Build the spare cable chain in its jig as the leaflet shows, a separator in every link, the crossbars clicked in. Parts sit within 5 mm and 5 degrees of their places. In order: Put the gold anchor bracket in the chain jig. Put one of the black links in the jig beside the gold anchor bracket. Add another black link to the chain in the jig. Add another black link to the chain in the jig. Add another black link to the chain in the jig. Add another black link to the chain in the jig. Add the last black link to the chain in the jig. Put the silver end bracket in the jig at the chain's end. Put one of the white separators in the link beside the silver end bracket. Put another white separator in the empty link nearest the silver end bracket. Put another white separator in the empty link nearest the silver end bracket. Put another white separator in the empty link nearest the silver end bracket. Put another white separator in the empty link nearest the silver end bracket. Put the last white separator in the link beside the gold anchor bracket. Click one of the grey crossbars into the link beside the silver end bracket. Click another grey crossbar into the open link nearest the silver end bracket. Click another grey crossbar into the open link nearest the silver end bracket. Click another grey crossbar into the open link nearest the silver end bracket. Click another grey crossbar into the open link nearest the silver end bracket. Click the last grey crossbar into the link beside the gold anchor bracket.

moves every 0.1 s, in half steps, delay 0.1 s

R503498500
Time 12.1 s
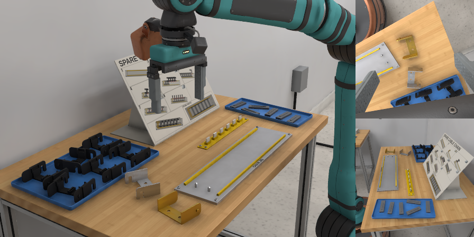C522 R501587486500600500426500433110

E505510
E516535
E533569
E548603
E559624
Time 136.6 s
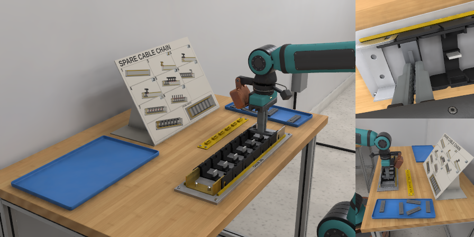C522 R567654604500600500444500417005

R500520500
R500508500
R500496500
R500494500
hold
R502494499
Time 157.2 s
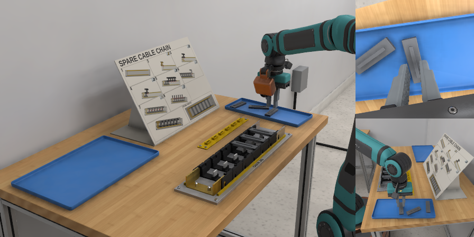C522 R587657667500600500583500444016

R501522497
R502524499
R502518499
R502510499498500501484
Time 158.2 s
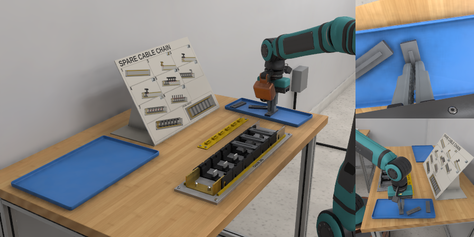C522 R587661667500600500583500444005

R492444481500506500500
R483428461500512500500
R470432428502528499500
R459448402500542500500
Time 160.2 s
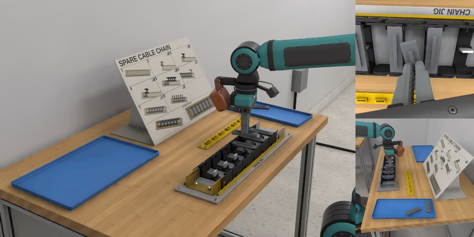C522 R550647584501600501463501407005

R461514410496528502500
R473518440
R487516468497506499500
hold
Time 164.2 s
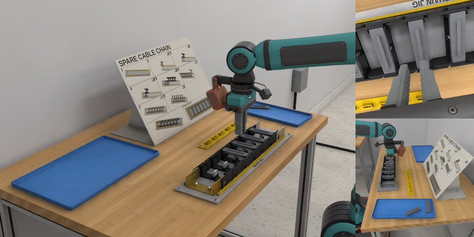C522 R548646587500600499449499414016

R540500629502486499500
R541500631502486499500
R541498630504488500500
R541498631504488500500
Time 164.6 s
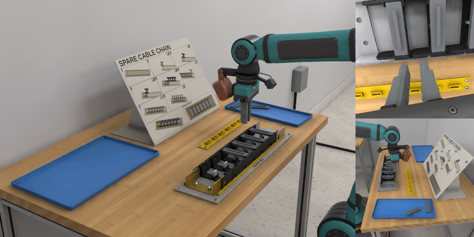C522 R555647609499600499456498410016

R543498630504486498500
R542500630502486499500
R542500630502486499500
R542500630502486499500
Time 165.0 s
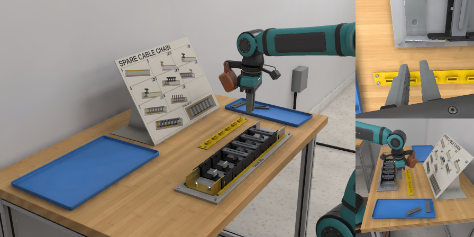C522 R561646631499600499463499407016

R542498630504486499500
R541498630504486499500
R540498630502488499500
R542502629501488497500
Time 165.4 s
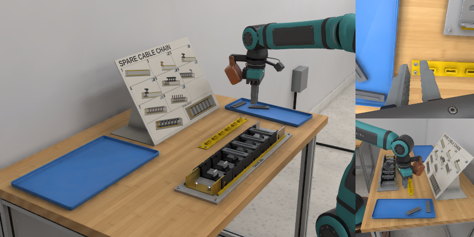C522 R568646653499600500470499404016

R541508630501488498500
R538526620501488498500
R534544603502490499500
R523552568
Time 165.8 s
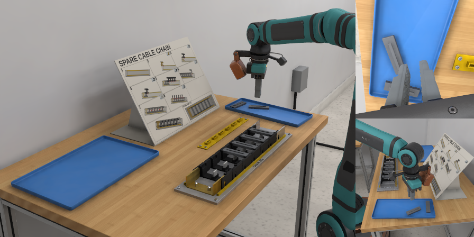C522 R575649674500600499477499403016

R512546536
R505530511
R500514502
hold
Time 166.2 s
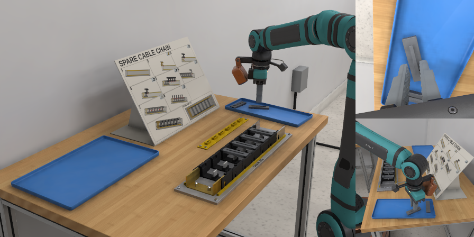C522 R577656681499600500479500402016

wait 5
R499496496
hold
hold
hold
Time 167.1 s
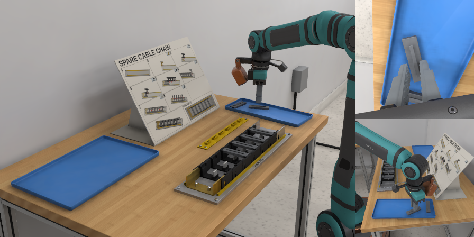C522 R577657681500600500479500402016

hold
R502506498
R502514498
R502522498
R502524498
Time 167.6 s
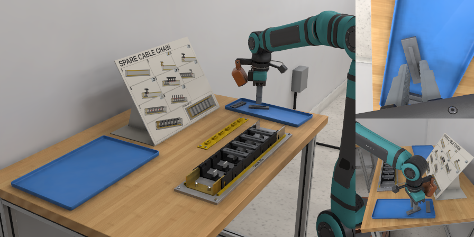C522 R577658681500600500479500402016

R502518498
R502510498
hold
hold
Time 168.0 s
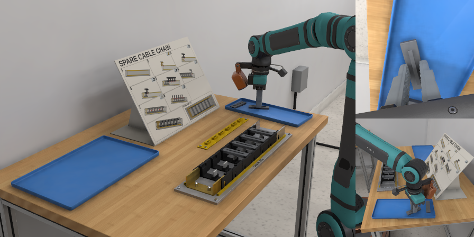C522 R577661681500600500479500402016

R500500498500500500484
hold
hold
hold
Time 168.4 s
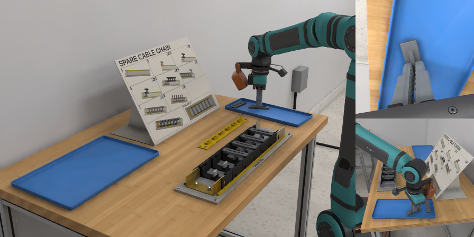C522 R577661681500600500479500402005

R502492498
R502478498
R497456488
R492434471500502500500
R481428441500504500500
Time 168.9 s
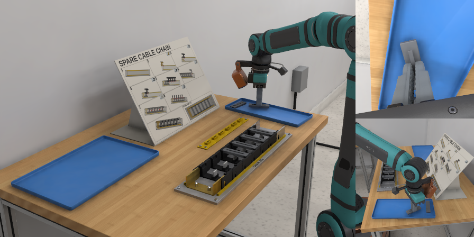C522 R577659681500600500479500402005

R470438410500506500500
R462458386500508500500
R458478374500510500500
R457488371500512500500
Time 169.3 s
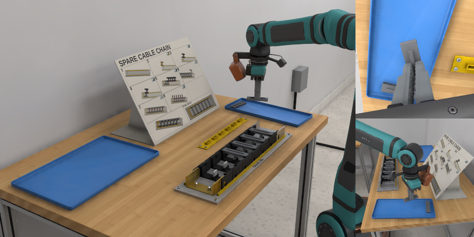C522 R573648668500600500476500403005

R457496369498512501500
R456498369498512501500
R458498369498512501500
R457500369498512501500
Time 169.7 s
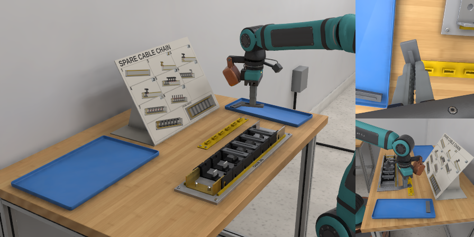C522 R565647647501600501469501405005

R457498369499512503500
R456500369499512503500
R456498369499512503500
R457500368498512501500
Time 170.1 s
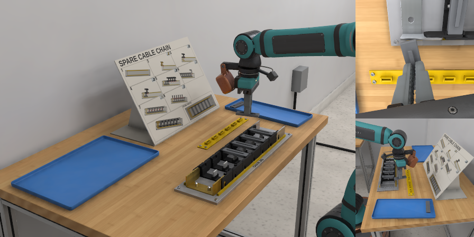C522 R558647625500600501463501407005

R457498368498512501500
R457500368498512501500
R456500368498512501500
R456498368496512502500
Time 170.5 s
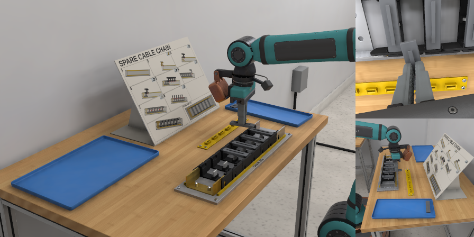C522 R551647605501600501457501410005

R455498368496512502500
R456498367496510502500
R457500369498510501500
R457500370498510501500
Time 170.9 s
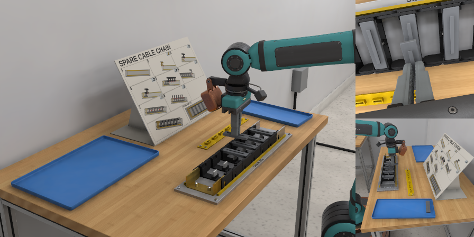C522 R543647580500600501450501413005

R458504374498510501500
R462508392
R474516422
R484518453
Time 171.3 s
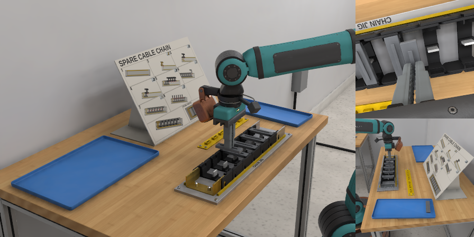C522 R536648560500600501446501416005

hold
hold
hold
hold
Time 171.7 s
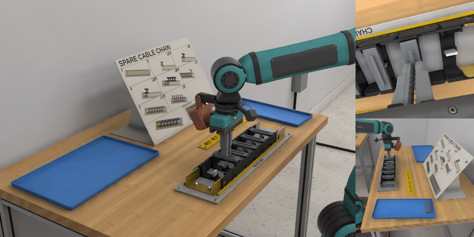C522 R534650554500600500445500416005

R502500499500502500500
R500504500
R500510500
R499514498
R501518497
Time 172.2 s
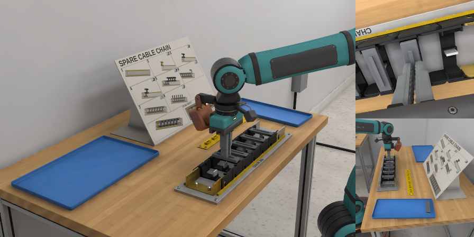C522 R533651554500600500445500417005

R502520499
R502524499
R502522499
R502522499
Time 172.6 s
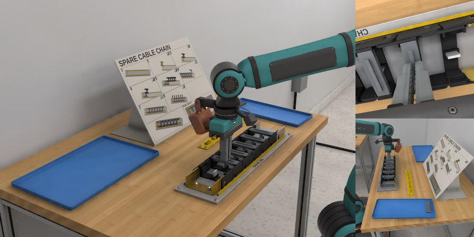C522 R533653554500600500445500417005

R502520499
R502508499
R502496499
R502494499
R502492499
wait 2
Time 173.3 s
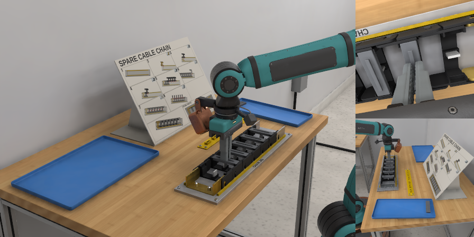C522 R533653554500600500445500417005

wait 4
R504498499
hold
hold
hold
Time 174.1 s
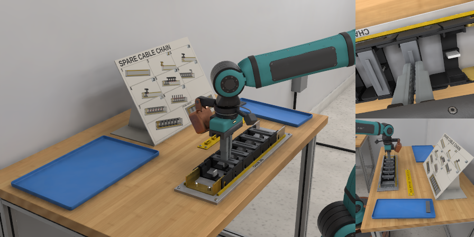C522 R534653554500600500445500417005

R502500499
R502502499500500500511
hold
hold
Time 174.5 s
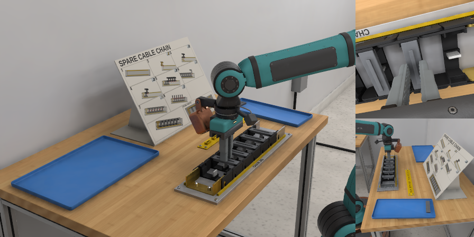C522 R534653554500600500445500417016

hold
hold
R502486499
R502474503
R506462527500496500500
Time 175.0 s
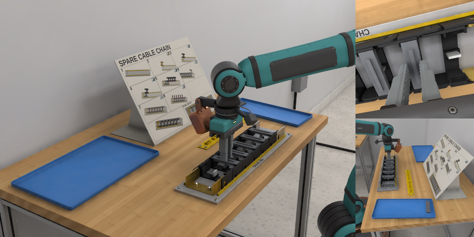C522 R534653554500600500445500417016

R512460557500492500500
R519470591500484500500
R523482611500474500500
R525494623500466500500
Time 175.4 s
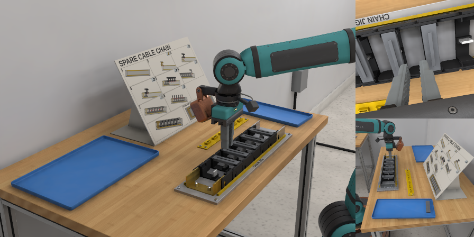C522 R535647562500600500448500415016

R524498626503462501500
R525500628503460501500
R525498626503460501500
R526498627502458499500
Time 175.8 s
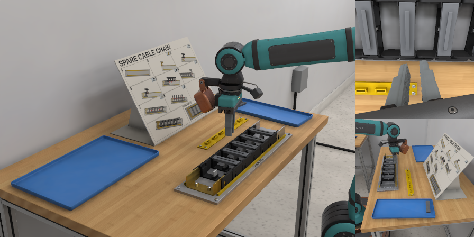C522 R539647586500600499470499405016

R526498626502458499500
R526500625504458499500
R526500626504460499500
R524500626504460500500
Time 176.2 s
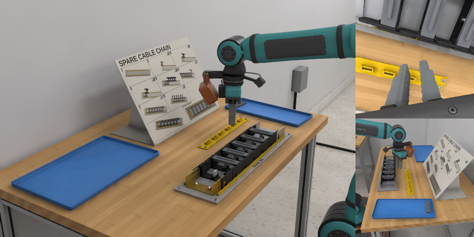C522 R543646607500600499494499400016

R525498627502458500500
R525498627502458500500
R526498627502458498500
R526500627502460498500
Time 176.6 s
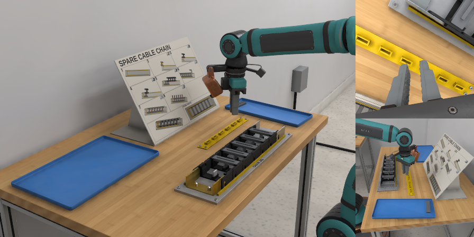C522 R547646628499600499518499402016

R525500626502460498500
R525500627502460499500
R525498627503458499500
R525498626503458499500
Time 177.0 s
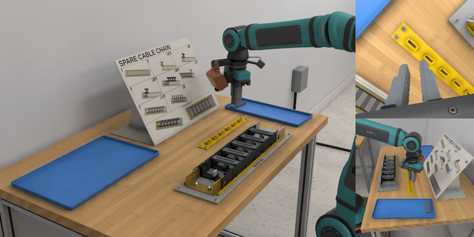C522 R551647650500600499540500408016

R524500627502458501500
R526504626500460500500
R525508625501462498500
R524526616501468498500
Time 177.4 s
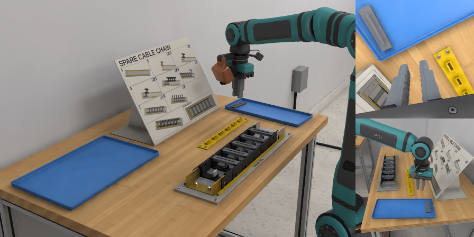C522 R555647671499600499561500421016

R520542602503474500500
R515552570503484500500
R508548538
R503530511
